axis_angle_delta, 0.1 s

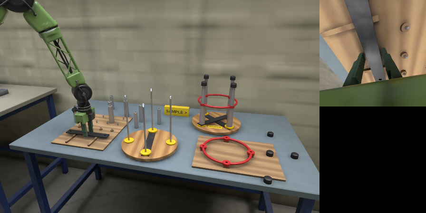R 794 187 10, 0 0 -100, 50 87 0, 44. Base. Camera 917 -926 584, 22 90 -37, 97 -25 -2

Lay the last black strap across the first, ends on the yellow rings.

position: 0.0 0.0 0.1; rotation: -0.01 0.02 1.00 0.4; gripper: 0.4
base: 0.0 0.0 0.0
